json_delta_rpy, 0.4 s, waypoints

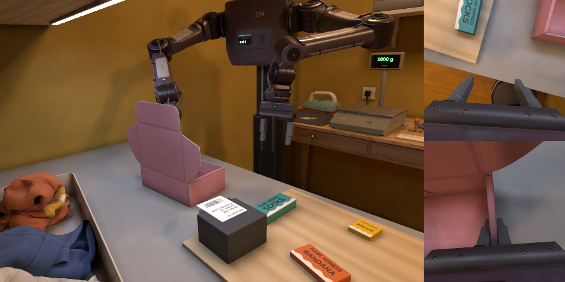R 584 -173 36, 36 -9 -93, -22 -98 1, 10. L 449 217 164, 18 -2 -98, -12 -99 0, 78. Base. Camera 1333 521 442, -81 -50 -29, -52 86 -4

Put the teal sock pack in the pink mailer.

{"right": {"position": {"x": -0.6, "y": 0.3, "z": -2.0}, "rotation": {"roll": 0.0, "pitch": 0.0, "yaw": 0.2}, "grip": 0.24}, "left": {"position": {"x": 1.0, "y": 0.7, "z": -1.1}, "rotation": {"roll": 0.0, "pitch": 0.0, "yaw": 0.1}}}
